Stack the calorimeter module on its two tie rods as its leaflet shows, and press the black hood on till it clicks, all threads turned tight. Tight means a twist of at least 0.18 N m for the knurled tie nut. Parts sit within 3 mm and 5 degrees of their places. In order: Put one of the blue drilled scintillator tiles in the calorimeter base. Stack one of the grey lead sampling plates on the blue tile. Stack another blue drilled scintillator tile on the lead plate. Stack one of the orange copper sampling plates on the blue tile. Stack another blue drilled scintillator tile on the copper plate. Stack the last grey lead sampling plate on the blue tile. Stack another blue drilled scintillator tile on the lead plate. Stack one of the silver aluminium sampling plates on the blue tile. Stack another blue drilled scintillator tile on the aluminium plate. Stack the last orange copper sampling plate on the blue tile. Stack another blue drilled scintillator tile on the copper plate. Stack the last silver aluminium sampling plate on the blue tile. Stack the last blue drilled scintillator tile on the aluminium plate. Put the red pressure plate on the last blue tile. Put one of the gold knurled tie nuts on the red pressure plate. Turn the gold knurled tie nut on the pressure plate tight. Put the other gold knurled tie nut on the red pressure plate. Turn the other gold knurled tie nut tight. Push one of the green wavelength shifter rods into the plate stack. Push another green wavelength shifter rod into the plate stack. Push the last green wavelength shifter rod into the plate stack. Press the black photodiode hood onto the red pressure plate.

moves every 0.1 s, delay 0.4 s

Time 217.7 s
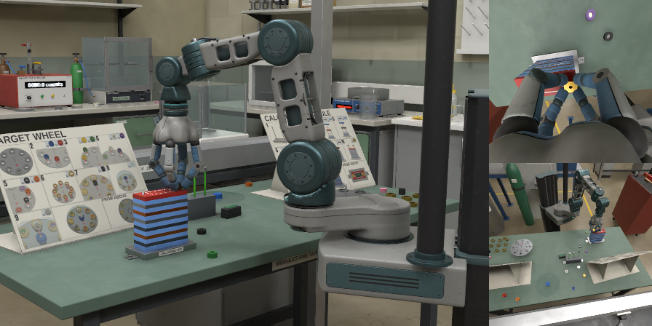C510 R460588665501600500598499479020t500481656i520500657m500519657r481500657e521506632

R501500500500446500500
R501499500500446500500t500499500m500502500r498500500
R500499500500446500500i501500500
R500500500500446500500t500498501i502500501r498500501
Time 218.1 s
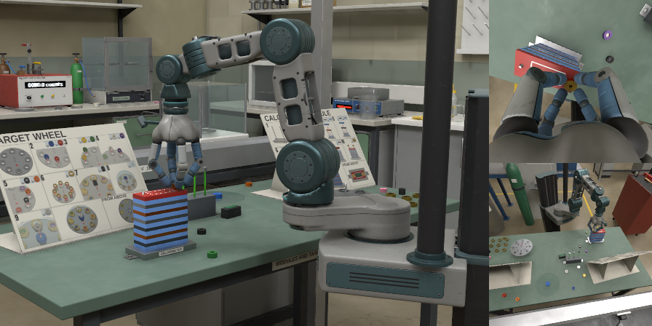C510 R460587665500600500595500531026t500478656i523500657m500522657r478500657e522506633

R500500500500447500500t500498501r498500501
R500500500500447500500m500501501
R500500500500446499500i501500500
R500500500500446499500
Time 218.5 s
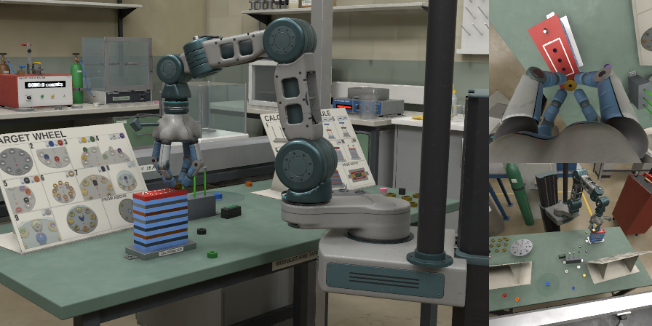C510 R460587665500600500544500590027t500477656i523500657m500524657r477500657e524505635

R500500500499446500500
R500500501499446500500
R500500501500446500500
R500500500500446500500e502500505
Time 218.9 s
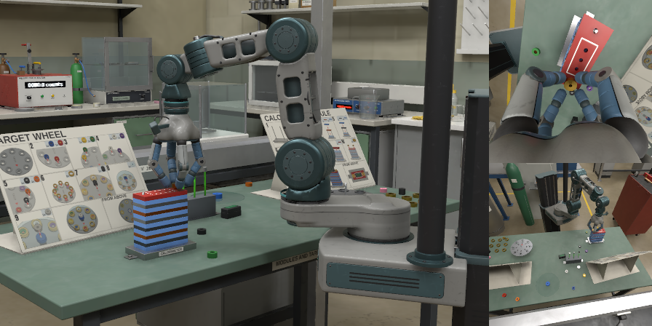C510 R460587665500600501458499591031t500475657i525500658m500525658r475500658e525505638

R500500500500447500500
R500500500500447500500
R500500500500446500500
R500500500500446500500
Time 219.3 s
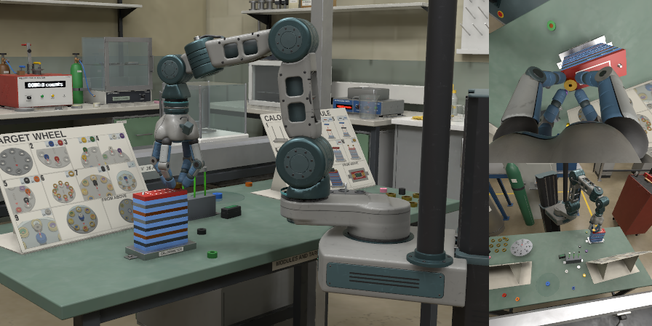C510 R460587665500600500406500533031t500475657i525500657m500525658r475500658e526505643

R500500500500446500500
R500500500500446500500
R500500500500447500500
R500500500500447500500
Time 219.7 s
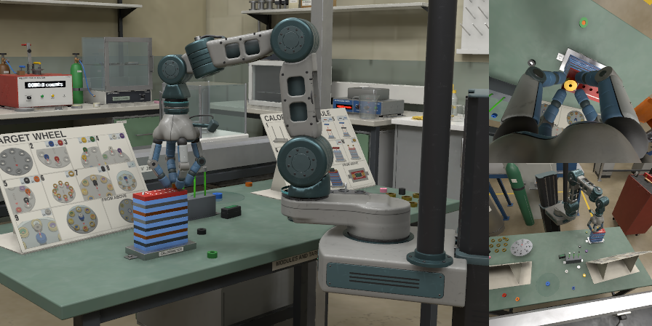C510 R460587665500600500410500455031t500475657i525500657m500525658r475500658e527505646

R500500500500446500500
R501501501500446500500
R501501500500446500500
R500501500500446500500
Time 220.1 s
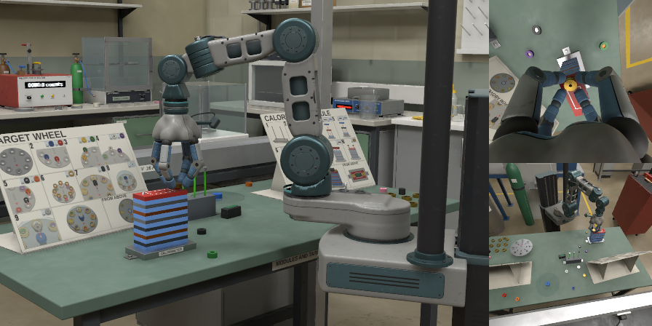C510 R460587665500600500469500405031t500475657i525500657m500525658r475500658e528505650

R499500500500450500500
R500500500500469500500
R500500500500488500500
hold
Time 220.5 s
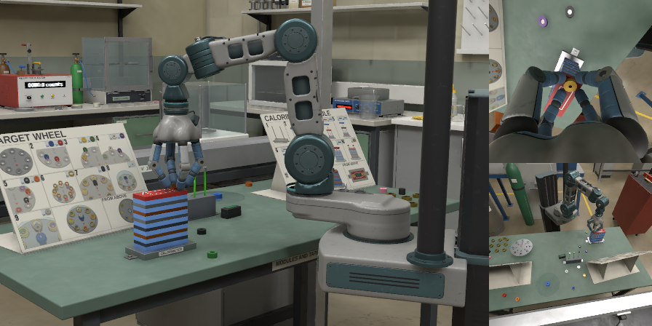C510 R460588665500600500547500412031t500475657i525500657m500525658r475500658e529505654

R500500500
hold
hold
hold
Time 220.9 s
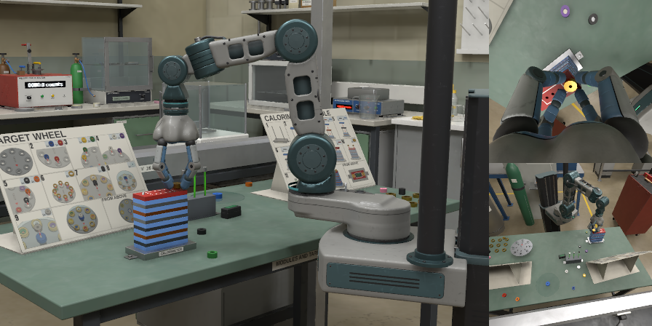C510 R460588665501600500576500435031t500475657i525500657m500525658r475500658e529505657

R500502500
hold
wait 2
R500500500500501501500t500504500i495500500m500494500r505500500
R500500500500503501500
